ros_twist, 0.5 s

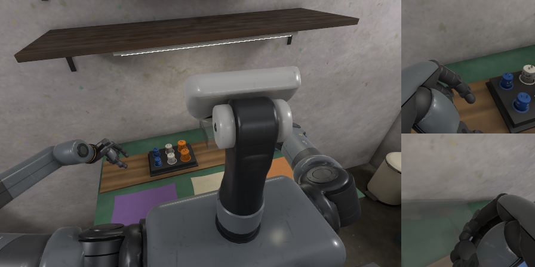R 722 -189 143, 1 1 -100, 62 -78 0, 24, tips 17 24 123, 25 64 125, 6 64 125, -14 59 121. L 552 255 136, 0 -50 -86, -100 -7 4, 24, tips 16 -19 123, 26 -74 125, 6 -44 75, -13 -40 67. Base. Camera -110 88 715, 78 -18 -61, -25 -97 -4

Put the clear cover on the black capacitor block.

right_twist: {linear: {x: -0.043, y: 0.026, z: 0.133}, angular: {x: 0.00, y: 0.00, z: 0.23}}
right_gripper: {position: 0.008}
right_thumb: {thumb_x: 0.000, thumb_y: 0.004, thumb_z: -0.002}
right_index: {index_x: 0.000, index_y: -0.004, index_z: -0.002}
right_middle: {middle_x: 0.000, middle_y: -0.002, middle_z: -0.002}
right_ring: {ring_x: 0.000, ring_y: 0.000, ring_z: 0.000}
left_twist: {linear: {x: 0.000, y: 0.000, z: 0.000}, angular: {x: 0.00, y: 0.00, z: 0.00}}
left_gripper: {position: 0.023}
left_thumb: {thumb_x: 0.000, thumb_y: 0.000, thumb_z: 0.000}
left_index: {index_x: 0.000, index_y: 0.000, index_z: 0.000}
left_middle: {middle_x: 0.000, middle_y: 0.000, middle_z: 0.000}
left_ring: {ring_x: 0.000, ring_y: 0.000, ring_z: 0.000}
cmd_vel: {linear: {x: 0.000, y: 0.000}, angular: {z: 0.000}}
